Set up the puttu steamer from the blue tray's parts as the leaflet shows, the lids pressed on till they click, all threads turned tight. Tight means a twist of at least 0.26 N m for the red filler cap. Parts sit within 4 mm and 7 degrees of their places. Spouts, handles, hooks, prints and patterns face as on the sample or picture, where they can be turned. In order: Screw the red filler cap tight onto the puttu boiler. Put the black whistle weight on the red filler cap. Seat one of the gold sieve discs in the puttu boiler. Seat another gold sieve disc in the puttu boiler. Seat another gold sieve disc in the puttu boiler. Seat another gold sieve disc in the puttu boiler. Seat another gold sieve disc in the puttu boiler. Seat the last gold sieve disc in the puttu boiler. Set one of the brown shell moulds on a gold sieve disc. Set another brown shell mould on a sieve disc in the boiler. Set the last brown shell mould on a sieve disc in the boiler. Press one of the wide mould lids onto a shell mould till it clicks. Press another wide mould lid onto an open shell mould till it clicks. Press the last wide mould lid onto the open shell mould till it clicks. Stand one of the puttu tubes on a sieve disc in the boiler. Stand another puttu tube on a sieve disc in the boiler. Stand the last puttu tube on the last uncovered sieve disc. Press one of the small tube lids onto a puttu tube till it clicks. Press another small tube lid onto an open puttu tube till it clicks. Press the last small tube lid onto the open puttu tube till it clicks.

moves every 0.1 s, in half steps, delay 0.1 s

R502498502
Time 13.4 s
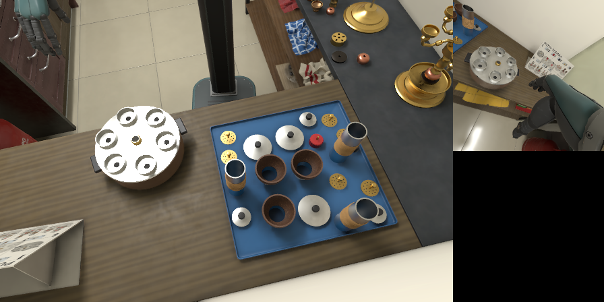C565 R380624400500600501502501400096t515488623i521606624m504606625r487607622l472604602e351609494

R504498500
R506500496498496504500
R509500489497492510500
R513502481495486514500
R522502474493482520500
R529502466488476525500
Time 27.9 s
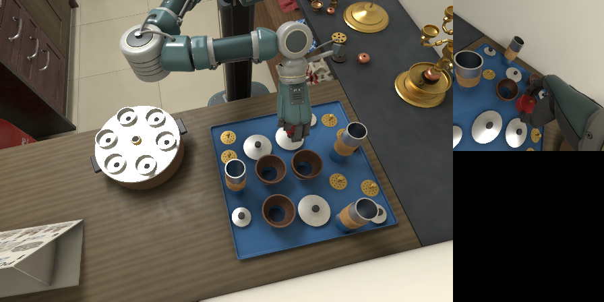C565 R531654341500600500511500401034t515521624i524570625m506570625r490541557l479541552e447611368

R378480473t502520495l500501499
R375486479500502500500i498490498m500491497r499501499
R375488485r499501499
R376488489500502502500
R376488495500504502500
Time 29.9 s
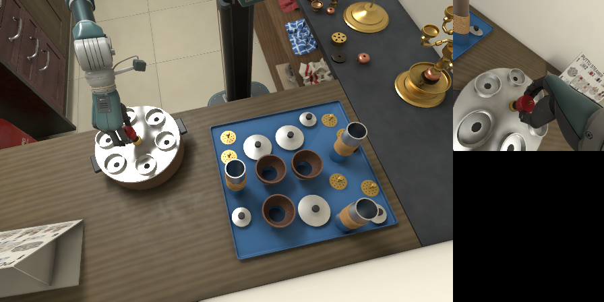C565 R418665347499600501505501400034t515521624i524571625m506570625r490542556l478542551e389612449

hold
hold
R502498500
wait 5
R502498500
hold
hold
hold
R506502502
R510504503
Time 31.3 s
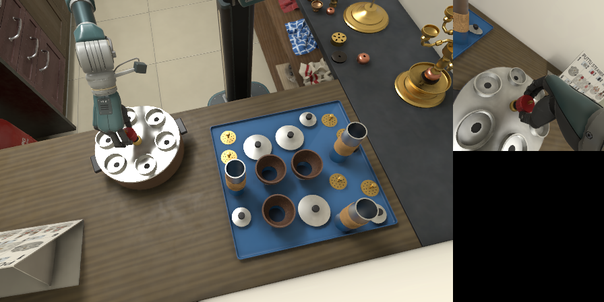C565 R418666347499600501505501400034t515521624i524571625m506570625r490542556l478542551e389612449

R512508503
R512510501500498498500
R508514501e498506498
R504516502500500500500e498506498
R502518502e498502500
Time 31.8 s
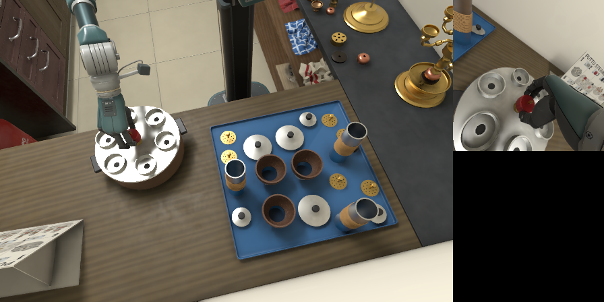C565 R420669347500600501506501400034t515521624i524571625m506570625r490542556l478542551e389613448

R502518502e498500498
R502514502e498500498
R502514500e498500498
Re498500500
hold
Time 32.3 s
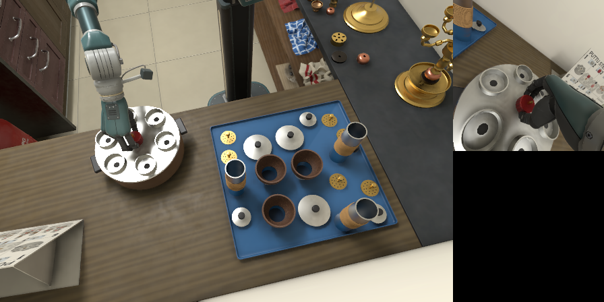C565 R420672347500600500505500400034t515520624i523570625m506570625r490542556l478542551e389613448

hold
R500504500500506500500
R500506500500514500500
R500506500500526500500
R500506500500538500500
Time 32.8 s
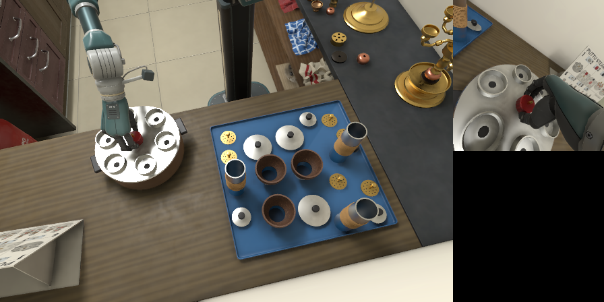C565 R420672347500600500499500400034t515520624i523570625m506570625r490542556l478542551e389613448

R502506500502564502500
R502506498502588502500m499493498r500501500
R502506498500602502500
R500504498500606500500
R500504498500606500500
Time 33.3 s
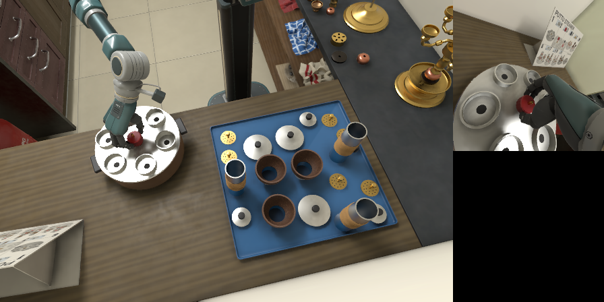C565 R420672347501600500428501430034t514520624i523570625m505570625r490543556l478542551e391612432

R500504498502606502500
R500504498502606502500
R500504498502608502500t506521496
R500504498502608502500
R502504498500606502500
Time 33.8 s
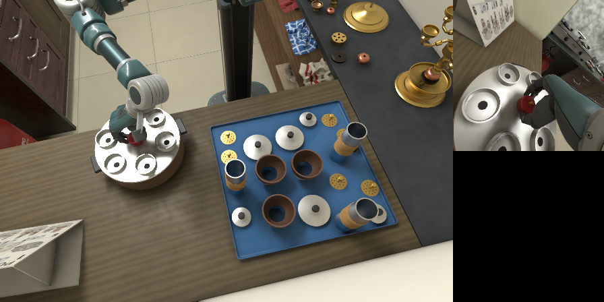C565 R420673347500600501400500509034t512520624i523569625m505570625r490543556l478542551e397613413

R502504498500598502500
R500504498500590500500
R500504498500592500500e529464462
R500504498500600500500t507519496i499489497m501491498
R498504498500604500500
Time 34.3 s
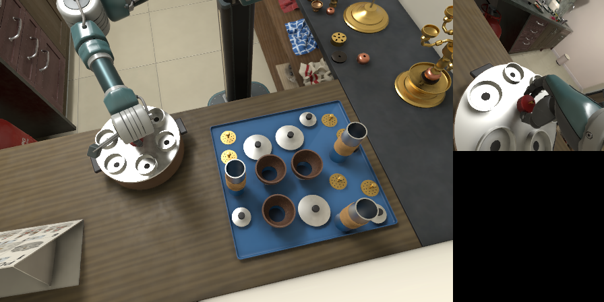C565 R420673347500600501450500587034t513522624i524571625m505572625r490543556l478542551e406609398

R498504500500606500500
R500504500500606500500t507518496m500489497e502502500
R500504500500606500500
R498504500500606502500
R498504502500608502500
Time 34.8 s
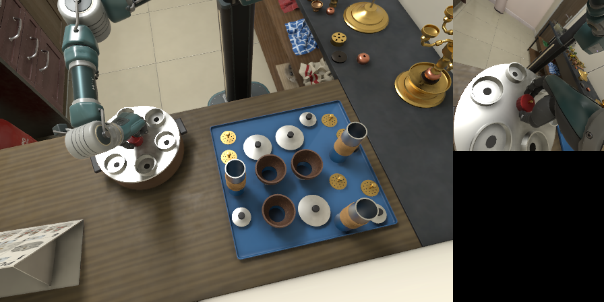C565 R420673347500600501542499591034t516523624i524572625m506572625r490543556l478542551e405610400

R498504502498608500500
R498504502498606500500
R498504502498606500500t501517496i498486497
R500504502500608500500
R500504504500608500500e465530598
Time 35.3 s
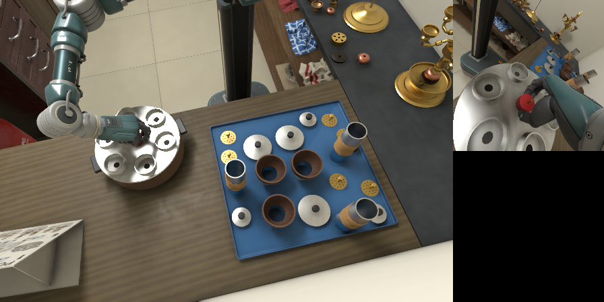C565 R420673347500600500598500517034t518522624i524572625m506571625r490543556l478542551e395614418

R500506504500606500500
R500506502498606500500e479532599
R500506502500608500500t500518496m500492498
R502506502498596500500
R500504502498568500500
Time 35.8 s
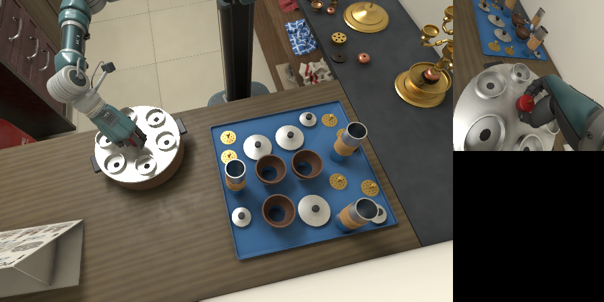C565 R420673347500600501577500437034t517521624i524571625m506570625r490543556l478542551e390619438

R500504500500542500500
R500504500500522500500
hold
hold
R500504500500498500500t501516497i499491498m500494499
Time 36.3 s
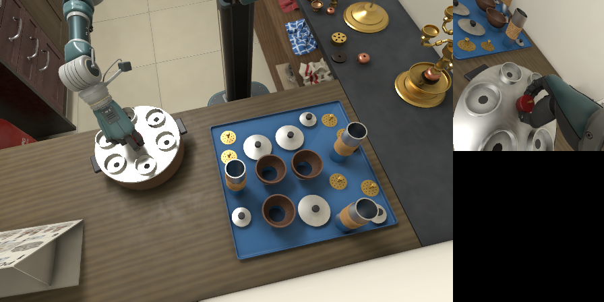C565 R420673347500600500558500418034t516521624i524571625m506570625r490543556l478542551e390618445

R500502500502496500500t500506499i500496499m500498499
R502500500502494500500t500499500i500501500m500501500
R502498500500492502500t500499500m500501500
R502498502500488500500t499499500i499502500m500502500e500510494
R502498502500480500500t499498500i500502500m500503500
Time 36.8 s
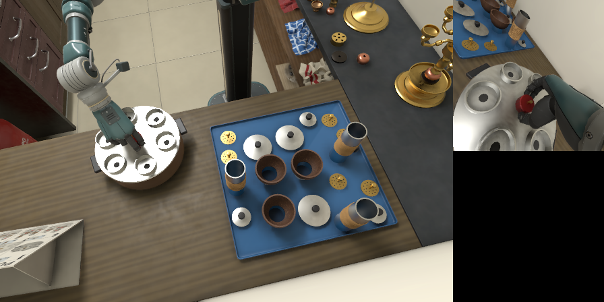C565 R420673347500600500563500423038t517519624i524573625m506572625r490543556l478542551e390618444

R502498502500462500500t499495500i500505500m500507500r500500501l500500501
R502498502500440500500t499497500i500505500r500499502l501498503
R502500500500416500500r500498506l501498505
R502500500500398500500i500501500r500499504l500499503
R504498500500390500500l500500502
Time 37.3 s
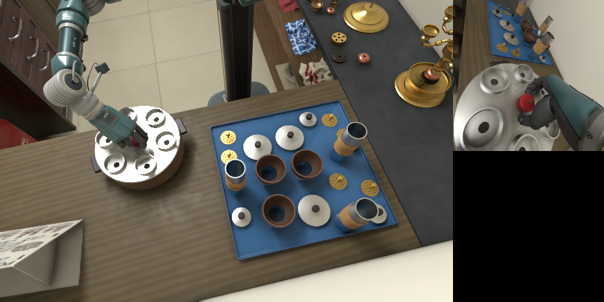C565 R420673347500600500593500463048t515515624i524578625m506578625r490541560l479540555e390618435

R504498502500388498500r500500502l500500502
R502498502500388500500
R502498502500388500500r500500502
R502498502500386500500r500500502l500500502
R502500502500386500500r500500502
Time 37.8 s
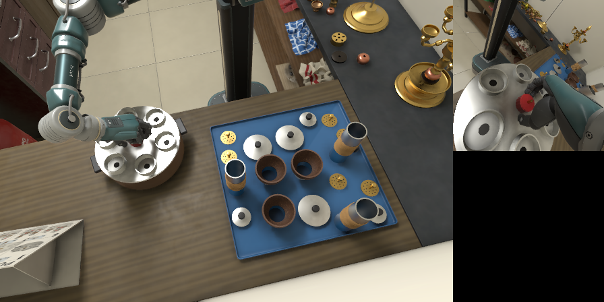C565 R420673347501600500573499568048t515515624i524578625m506579625r490541564l478540558e401612406

R500500502500388502500r500500502
R500500504500388502500l501500501
R500498504500388502500r500499501
R500498502500388502500l501499501
R502498502500388502500e504472498
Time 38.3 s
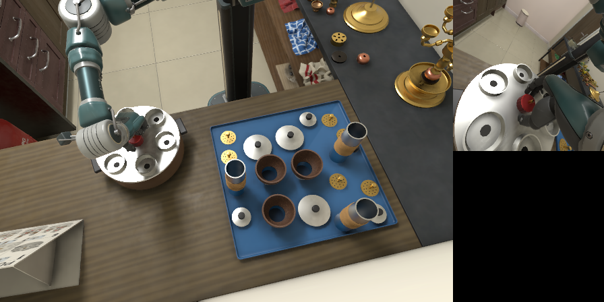C565 R420673347501600500490500599048t515515624i524578625m506579625r490540566l479540559e406611398

R502498502500388502500
R502498504500388500500
R500500504500388500500
R500498502500388500500
R502498502500390500500
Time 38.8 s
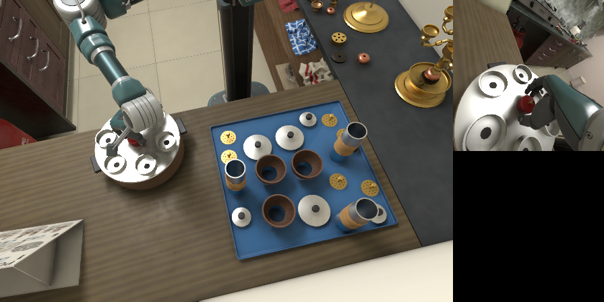C565 R420673347500600501409500542048t515515624i524578625m506579625r490540566l479539560e403609403

R502498502500390500500
R502500502498388500500
R500500504500388500500e464548608
R500498504500388500500
R502500502500388498500e482546609
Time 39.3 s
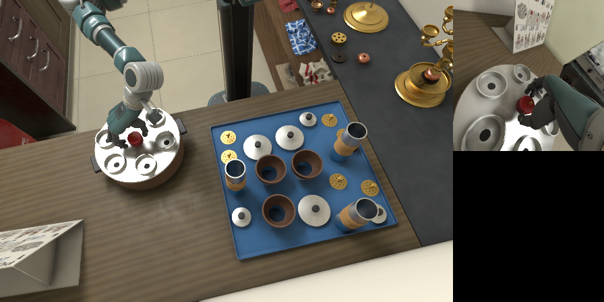C565 R420672347500600501423501436048t515515624i524578625m506579625r490540566l479539560e392621431

R500500502498394500500
R498498500496418500500e497524568
R498498500498448498500
R500500500500474498500
R502500502500488500500
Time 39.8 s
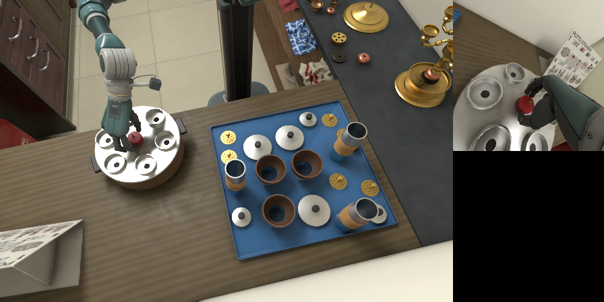C565 R420672347500600500475500403048t515515624i524578625m506579625r490540566l479539560e390626445

R502500502
hold
hold
R502500500500504498500t500505500i500495500m501495500
R502500500500506500500
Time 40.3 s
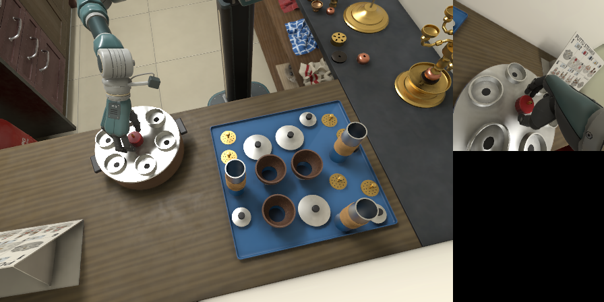C565 R420672347500600500478500403048t515515624i524578625m506578625r490540566l479539560e390625446

R502500500500508500500t500505500i500495500m500495500
R502500500500508500500t500499500i500496500m500495500
R500500500500510500500t500499500i500496500m500495500
R502500500500514500500i500496500m500495500
R502500500500526500500i500496500m500495500e501502484
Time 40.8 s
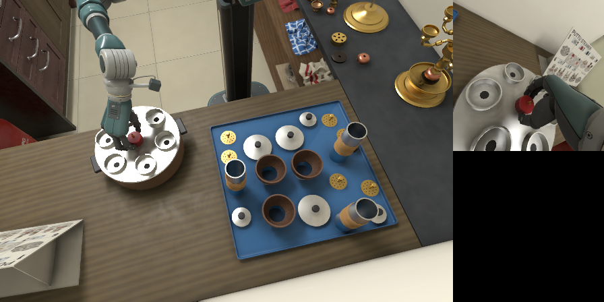C565 R420673347500600500470500405038t515516625i524570625m507570625r490540566l479539560e390625445

R502500502500542500500i500501500m500498500
R502500502500568500500t501509499i499498500m500497499r500500499l500500499
R504500502500592500500t502518497i499494499m499494498r500500497l500500497e510472417
R504500500500602502500t503522495i499490497m499491496l501500497
R502500498502604502500m499490496r500500497
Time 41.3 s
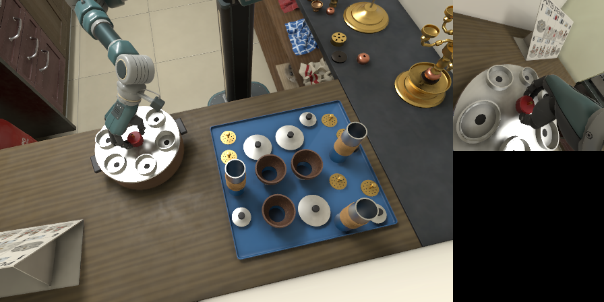C565 R420673347501600500423501437035t513519624i524569625m506569626r490540564l479539558e391622434

R502500498502604500500t504522495i499489497m500488496r500500497l501501497
R502498498500606500500
R502498498500606502500t506522496i498490498r500500497l500500498
R504498498502604502500r500500497l500500498e541466429
R504498498500604500500
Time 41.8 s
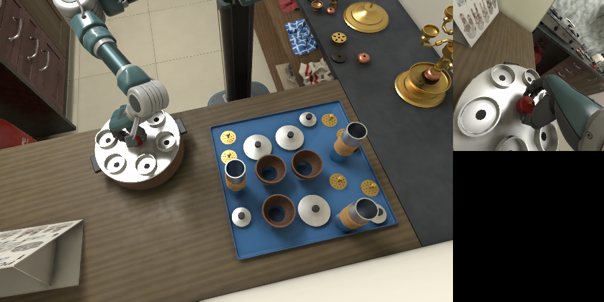C565 R420673347499600501406499535034t512519624i524568625m506569625r490540560l479539554e401610406

R502498496500604500500
R502500496500604498500t507521495r500501498l500501498
R502500496498606498500
R502500498498606500500e515496481
R500500498498604500500t506520496i499488497r499501499l500501499
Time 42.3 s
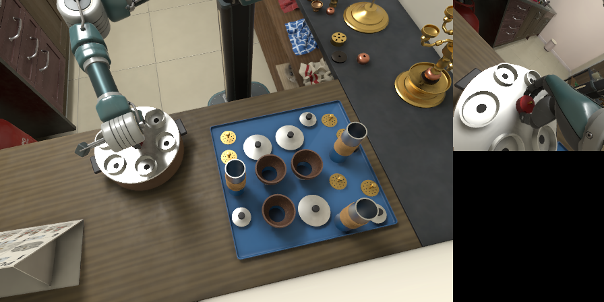C565 R420673347500600501474499597034t514520624i524569626m506569626r490540557l479541552e407608397

R500498498498604500500
R498500500498606498500
R498500500498606498500r500502499
R498500500498606500500
R498500502498606500500
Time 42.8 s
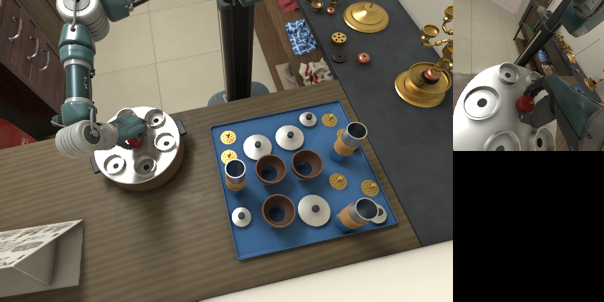C565 R420673346500600501555499583034t515520624i524569626m506569626r490542556l478541551e405610400

R498500502498606500500
R498500504498606500500
R498500504498606500500t503520495
R498500504498606500500e467534600
R498500504498606500500
